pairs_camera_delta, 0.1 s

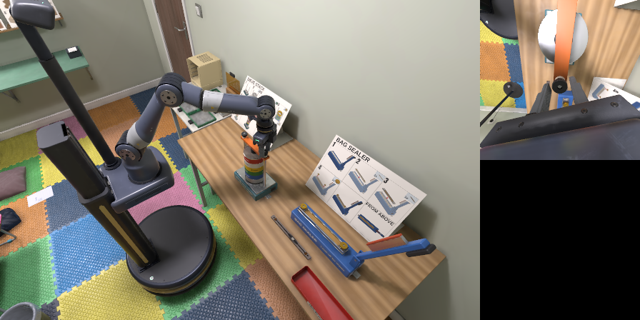R 106 -37 1077, 6 69 72, 57 -62 54, 38. Base. Camera 1051, -6 -69 -72

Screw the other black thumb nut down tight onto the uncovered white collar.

position x=+0 y=+0 z=+1 rotation rx=-0.9 ry=-10.0 rz=-11.1 grip=-21 | base forward=+0 left=+0 turn_left=+0.0
